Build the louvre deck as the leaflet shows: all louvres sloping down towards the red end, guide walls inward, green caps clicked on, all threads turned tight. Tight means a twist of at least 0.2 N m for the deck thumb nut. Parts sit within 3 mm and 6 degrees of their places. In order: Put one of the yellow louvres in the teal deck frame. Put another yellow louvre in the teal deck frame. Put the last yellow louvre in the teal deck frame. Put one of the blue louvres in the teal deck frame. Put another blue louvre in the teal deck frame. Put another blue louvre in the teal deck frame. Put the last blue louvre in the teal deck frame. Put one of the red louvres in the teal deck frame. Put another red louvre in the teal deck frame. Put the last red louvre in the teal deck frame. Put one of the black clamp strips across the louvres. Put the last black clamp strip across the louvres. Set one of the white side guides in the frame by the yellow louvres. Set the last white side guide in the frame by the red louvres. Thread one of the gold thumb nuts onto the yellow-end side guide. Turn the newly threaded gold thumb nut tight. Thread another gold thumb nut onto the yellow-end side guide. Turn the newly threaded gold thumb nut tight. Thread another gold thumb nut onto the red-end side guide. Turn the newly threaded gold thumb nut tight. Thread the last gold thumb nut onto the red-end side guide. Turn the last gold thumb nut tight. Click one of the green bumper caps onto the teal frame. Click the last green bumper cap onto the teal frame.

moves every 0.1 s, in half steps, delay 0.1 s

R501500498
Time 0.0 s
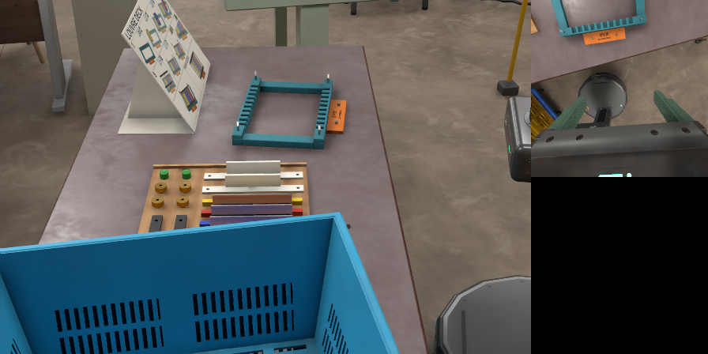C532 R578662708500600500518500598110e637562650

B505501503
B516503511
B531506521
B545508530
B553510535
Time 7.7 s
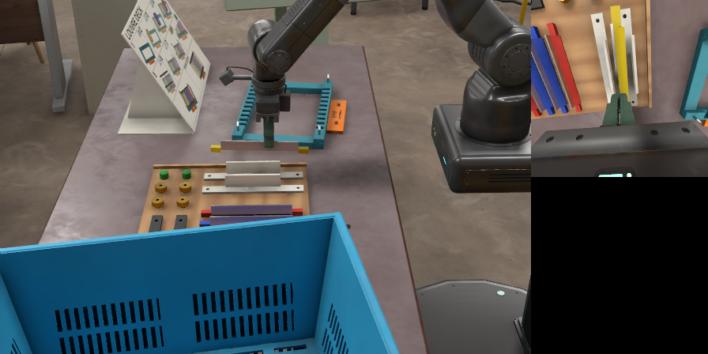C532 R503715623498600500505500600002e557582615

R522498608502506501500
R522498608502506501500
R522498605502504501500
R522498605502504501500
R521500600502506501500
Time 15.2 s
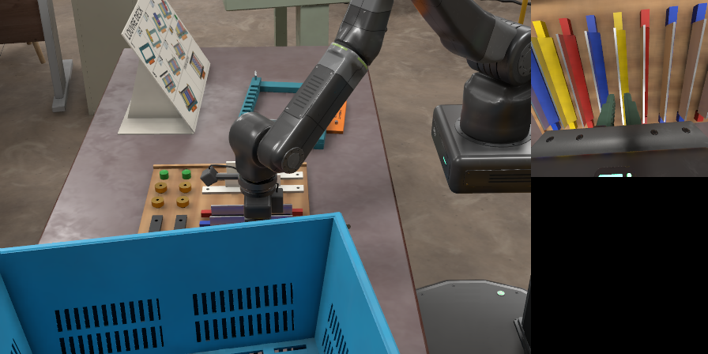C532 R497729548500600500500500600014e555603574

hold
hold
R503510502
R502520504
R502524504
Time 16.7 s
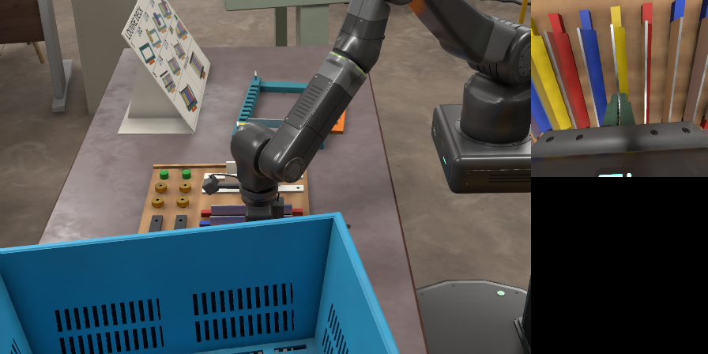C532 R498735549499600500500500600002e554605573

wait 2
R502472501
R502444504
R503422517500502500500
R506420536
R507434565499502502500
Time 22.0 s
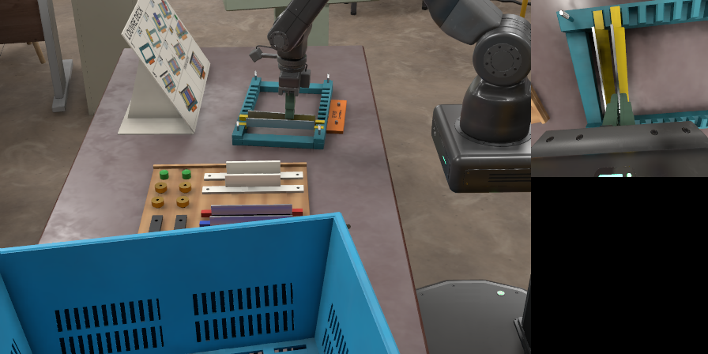C532 R514731683497600500513500599002e550591654

hold
hold
hold
R501500498500500500512
hold
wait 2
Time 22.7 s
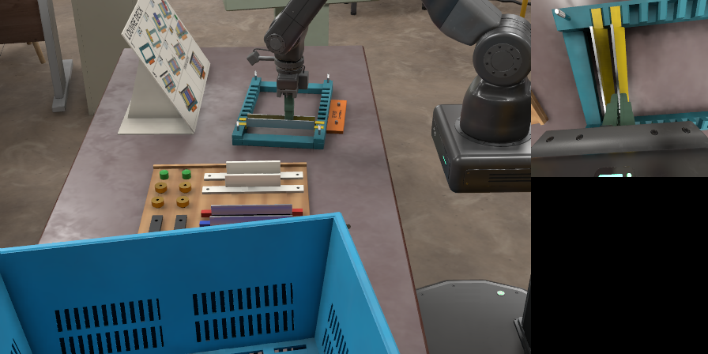C532 R514732683499600500513500599002e549592654

hold
hold
R502484497
R502458494
R500444473
R497448440500498500500
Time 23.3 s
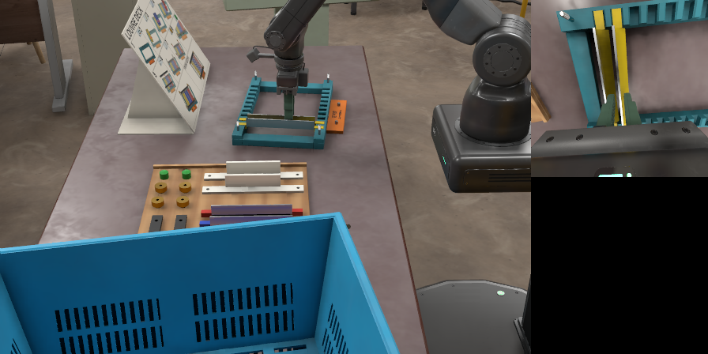C532 R514729682499600500513500599014e551590653

R493462411
R491480397500498500500
R490492391500498500500
R490498389500496500500
R493498388
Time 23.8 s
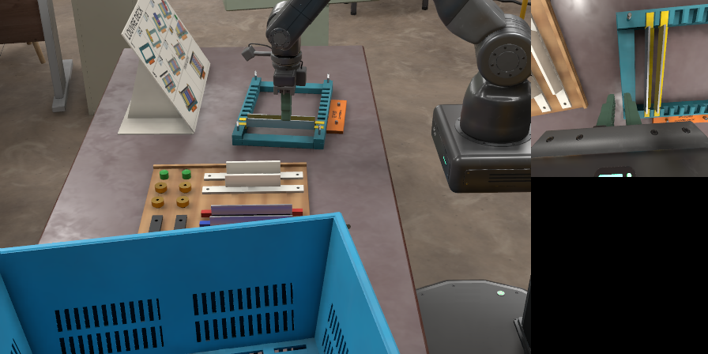C532 R512721660499600500512500599014e555583638

R492498390
R490498391497498500500
R490500391498496499500
R492500390
R490500389499498502500
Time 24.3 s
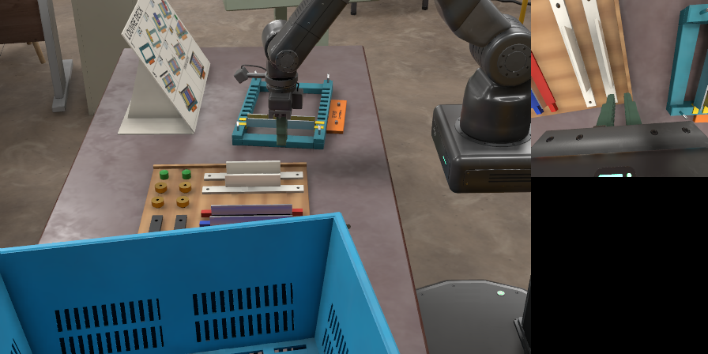C532 R509721631500600500509500600014e556582620

R489498390499498502500
R490498391
R490498391498496499500
R492498390
R490500391499498502500
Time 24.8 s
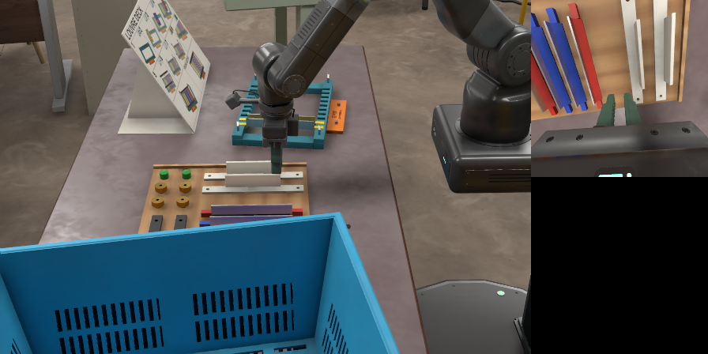C532 R506721601500600500507500600014e557585603

R490500391499498502500
R490498391
R490498391498496499500
R490498391
R490498391
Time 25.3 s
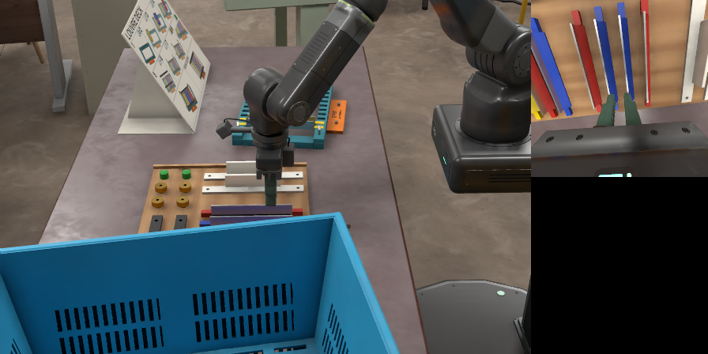C532 R503721572500600500505500600014e559590588

R490498391499498502500
R492498392499496502500
R492498392
R491498394
R491504404500498500500
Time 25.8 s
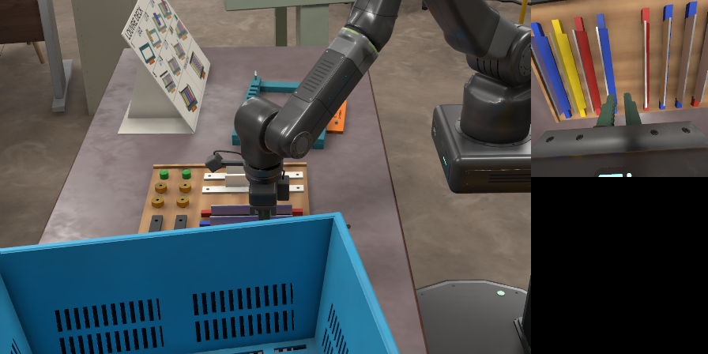C532 R500721542500600500502500600014e560598573

R494508416
R495514432497498500500
R496522448497498500500
R498528466
R500532480
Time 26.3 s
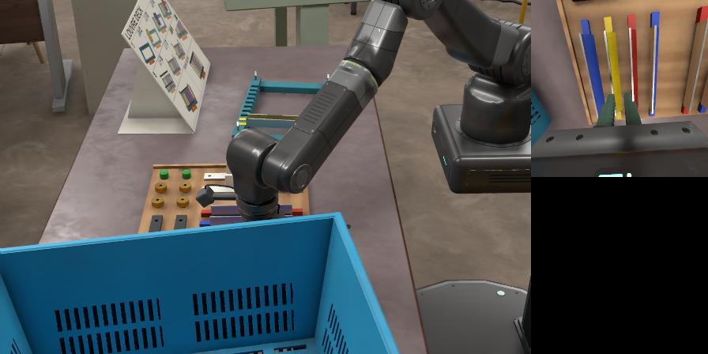C532 R498724521500600500501500600014e560609562

R500524493
R500510500
hold
hold
hold
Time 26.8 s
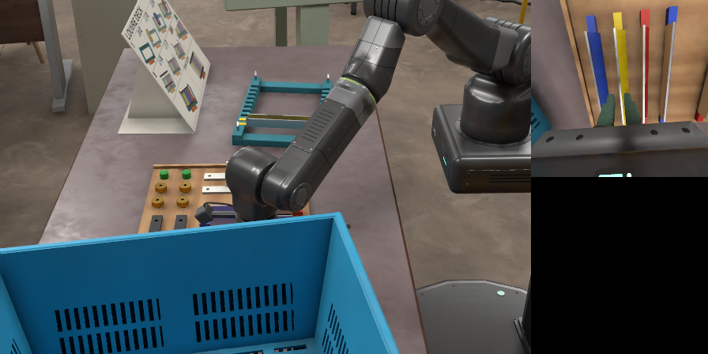C532 R497729518500600500501500600014e559614560

hold
hold
R502498504
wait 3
R502510504
R502522504
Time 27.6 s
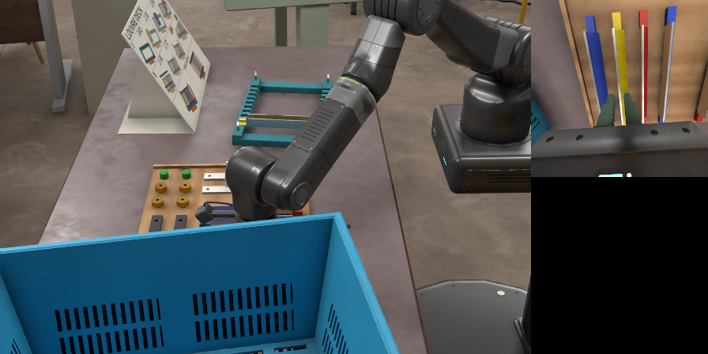C532 R497729519500600500501500600014e559614560

R502526504
R502518501
R502510501
R502502501
hold
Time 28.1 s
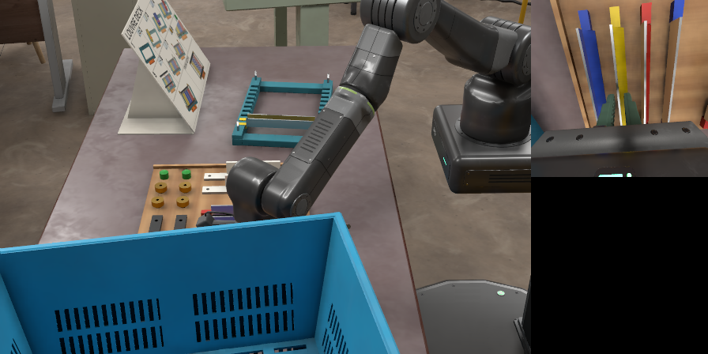C532 R497735519500600500501500600014e557617559

R502496501500500500486
R502498501
hold
hold
hold
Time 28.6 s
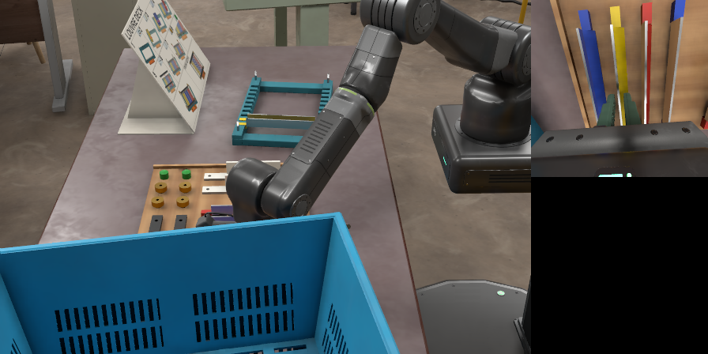C532 R497735519500600500501500600004e557617559

hold
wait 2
R502472501
R502444504
R503420517
R506418536500502500500
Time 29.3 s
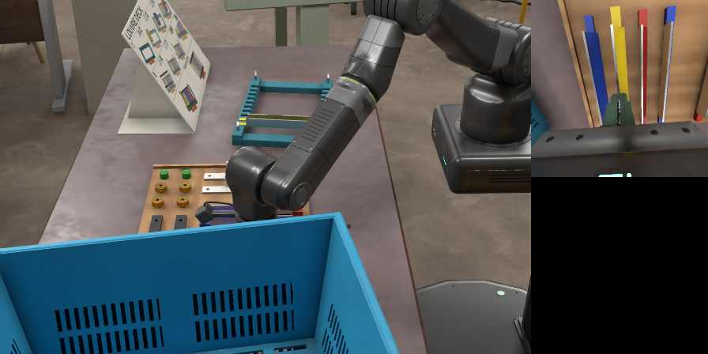C532 R497728519500600500501500600002e559614560

R507432565
R509456589502502501500
R512476605500504503500
R515490612
R512496615500502500500
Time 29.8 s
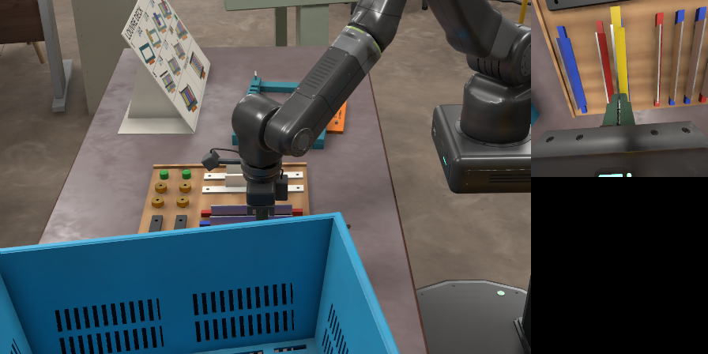C532 R500715540499600500503500600002e562597572

R512498615
R512498615502502501500
R513498614502504501500
R513498614
R512498615500502500500
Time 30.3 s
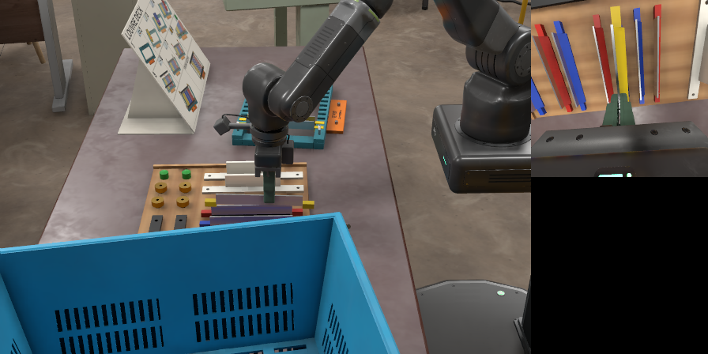C532 R503715570498600500505500600002e562587588

R512498615502502501500
R513498614502502501500
R513498614502502501500
R512498615500504500500
R512498615
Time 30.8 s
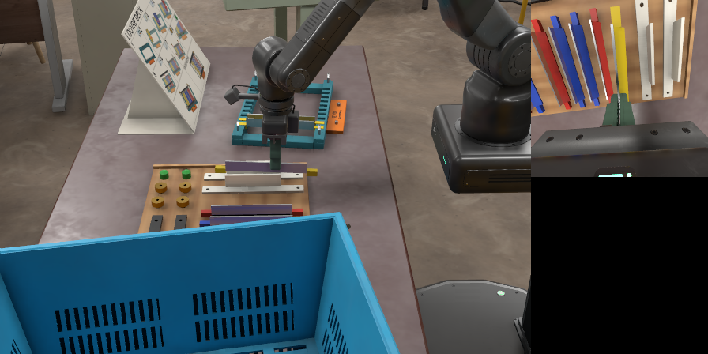C532 R506715601498600500507500600002e561582603

R513498614502502501500
R513498614502502501500
R513498614502504501500
R512498613
R512498613502502501500
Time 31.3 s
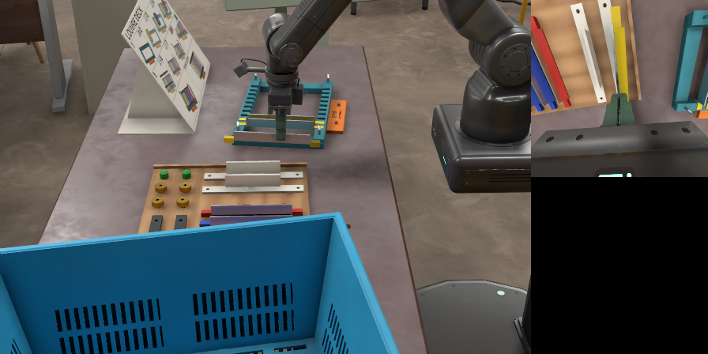C532 R509715631497600500510500600002e560579619

R513498614502502501500
R513500614
R513500614502502501500
R513498611502504501500
R512498608
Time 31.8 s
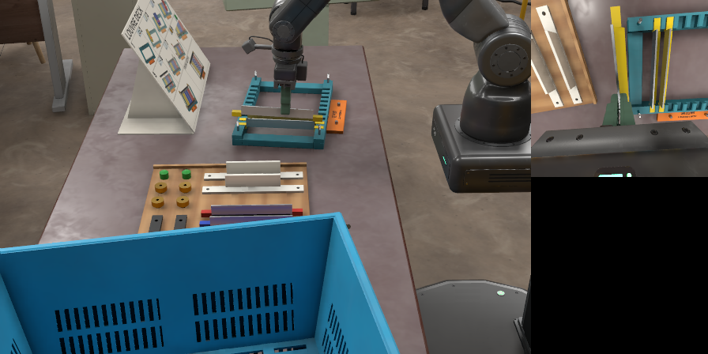C532 R512715661496600500511500599002e560579636

R512502603500502500500
R509510589500502500500
R508516573502502501500
R507526555
R506534539
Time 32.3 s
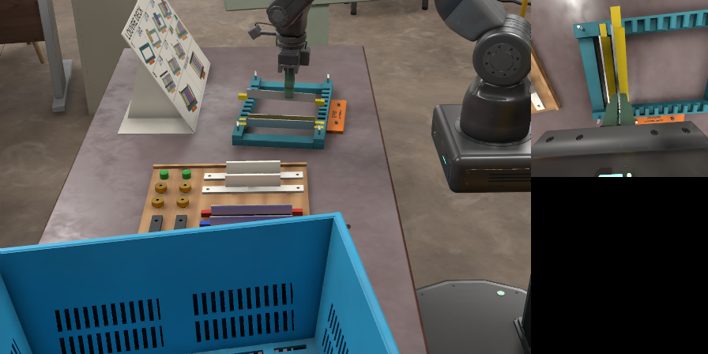C532 R514718685496600500513501599002e559582651

R503538520
R502536507
R502520501
hold
R501498498
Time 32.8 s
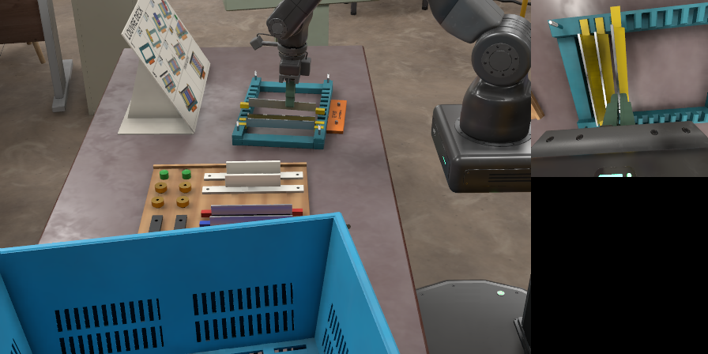C532 R515726689496600500513500599002e554588657

hold
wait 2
R502498497
R501498496
R501498496
hold
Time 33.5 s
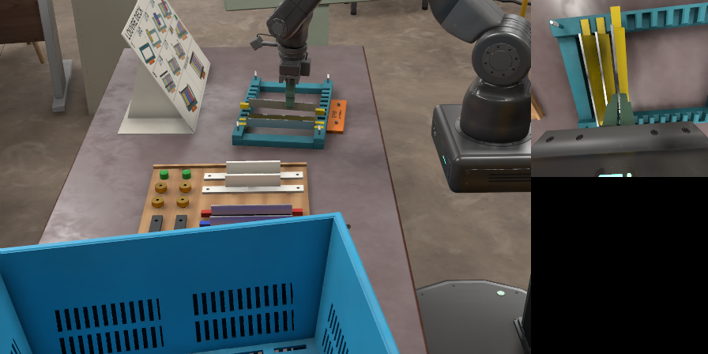C532 R514726689496600500513500599002e554588657

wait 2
R503508500
R503516500
R503516500
R501512498
R504508498
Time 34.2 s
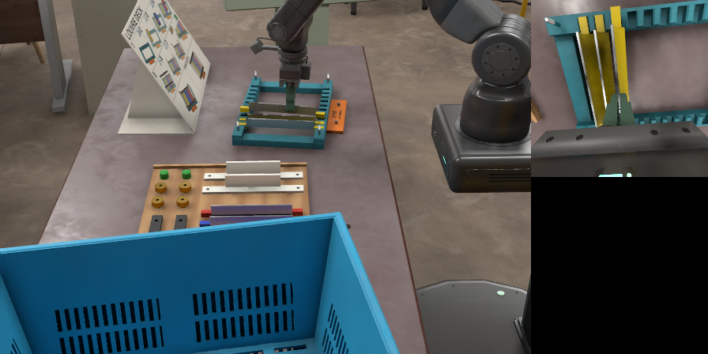C532 R515729689496600500513500599002e552590657

R504508498
R504510498501500496500
R501512498499500492500
R501508498
hold
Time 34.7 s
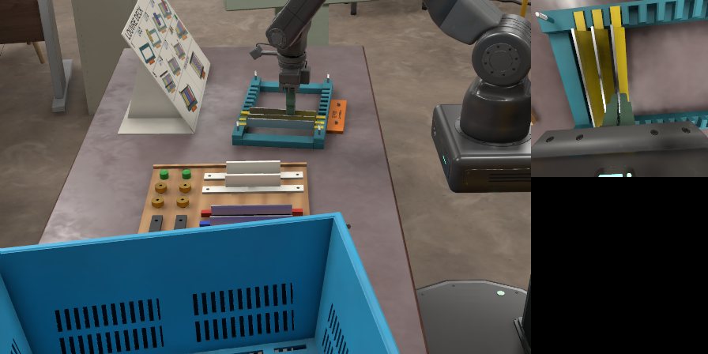C532 R515732689499600500513500599002e550593658

hold
R501498498500500500512
hold
hold
hold
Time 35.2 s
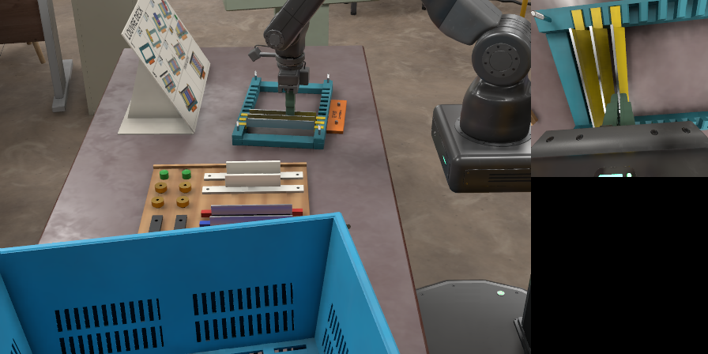C532 R515733689500600500513500599009e549593658

R501494498
R502472494
R499448484
R494442454502498501500
R491452421500496500500
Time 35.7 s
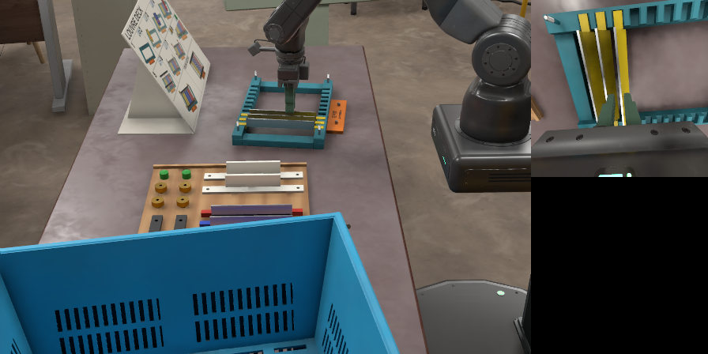C532 R515729688500600500513500599014e552589656

R486472398500496500500
R484488389500496500500
R484498387500496500500
R485498385500496500500
R485498385499496502500
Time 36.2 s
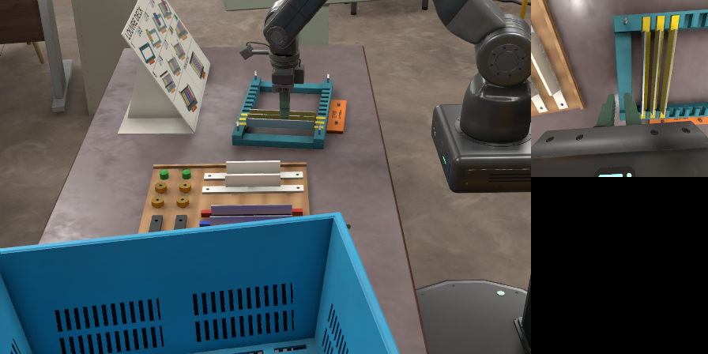C532 R511721662500600500510500600014e555583639

R485498385497496500500
R484498387498496499500
R484500387500496500500
R484500387499496502500
R484498387499496502500
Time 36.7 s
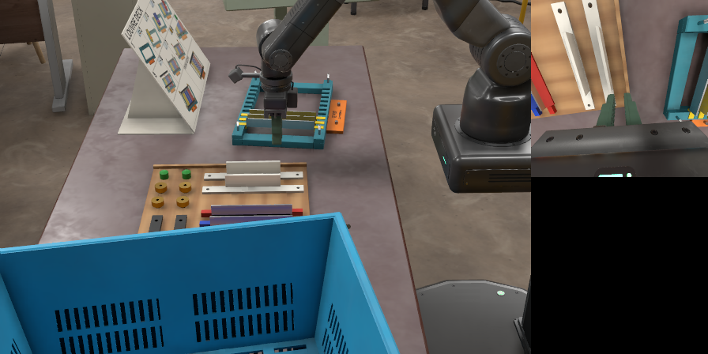C532 R506721632500600501506499600014e554583621

R484498387
R484500387498496499500
R483500388498496499500
R485500392497496500500
R488502402499496502500
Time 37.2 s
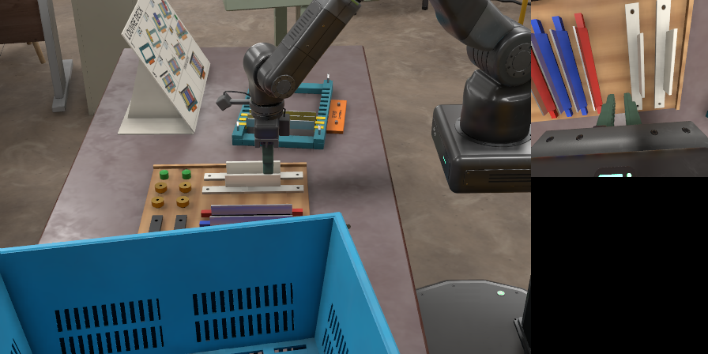C532 R501721601500600501503499600014e555586604

R490510416
R491518434
R494526454
R496530472
R498532486
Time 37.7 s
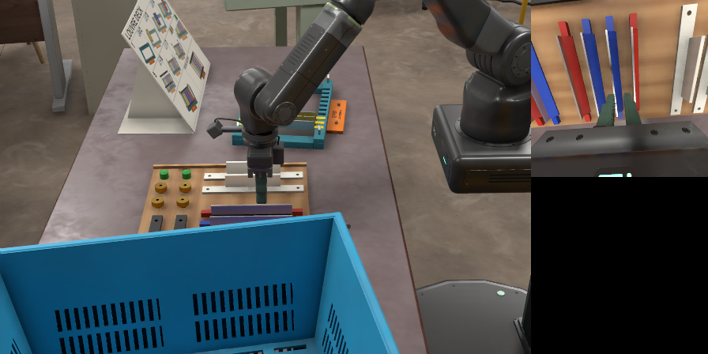C532 R498724581500600501501499600014e554592592

R501520496
hold
hold
R500498503500498500500
hold
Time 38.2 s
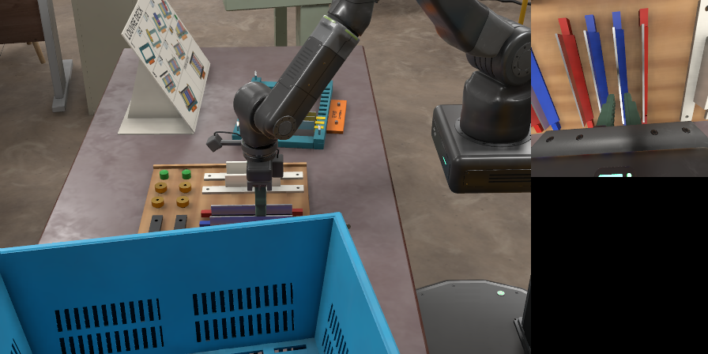C532 R498729578500600500501500600014e552595589

hold
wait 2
R503498502
R504498505
hold
hold
